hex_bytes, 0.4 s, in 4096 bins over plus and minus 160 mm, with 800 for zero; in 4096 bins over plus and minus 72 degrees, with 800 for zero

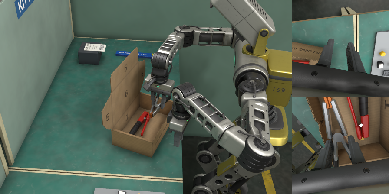R 77 892 1128, 0 100 0, -92 0 39, 31. L 143 876 902, 0 100 0, -39 0 -92, 26. Base. Camera 1028, 2 60 80, 100 -3 0

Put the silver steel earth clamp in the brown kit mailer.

8067FDB6C800800800FFF800800800800800800C28800800800
